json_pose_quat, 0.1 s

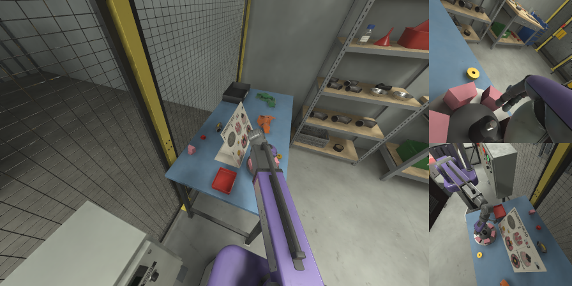R 672 117 135, 1 0 -100, 44 -90 1, 50, tips 15 15 122, 23 80 123, 7 80 123, -8 32 78, -18 32 70. Base. Camera 31 203 837, 64 26 -72, 38 -92 0
{"arm": {"position": [0.672, 0.117, 0.135], "rotation": [0.003, 0.974, 0.225, 0.004], "gripper": 0.050, "thumb": [0.015, 0.015, 0.122], "index": [0.023, 0.080, 0.123], "middle": [0.007, 0.080, 0.123], "ring": [-0.008, 0.032, 0.078], "little": [-0.018, 0.032, 0.070]}, "base": [0.000, 0.000, 0.000]}

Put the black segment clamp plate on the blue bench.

{"arm": {"position": [0.670, 0.118, 0.106], "rotation": [0.003, 0.975, 0.224, -0.002], "gripper": 0.051, "little": [-0.018, 0.032, 0.071]}}
